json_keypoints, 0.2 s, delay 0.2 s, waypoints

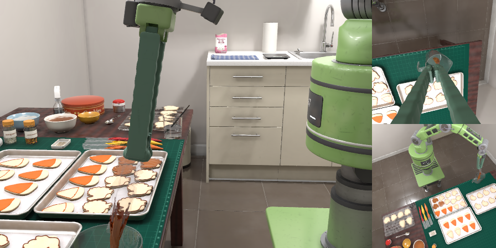R 608 566 301, 15 14 -98, -1 99 14, 0. Camera 487 1159 517, 7 -96 -28, -100 -7 -1
{"arm": {"points": [590.2, 548.9, 418.7, 608.2, 555.8, 299.9, 608.0, 575.6, 302.7]}}

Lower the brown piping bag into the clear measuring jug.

{"arm": {"points": [590.1, 548.5, 368.7, 608.3, 555.5, 249.8, 608.1, 575.7, 252.7]}}
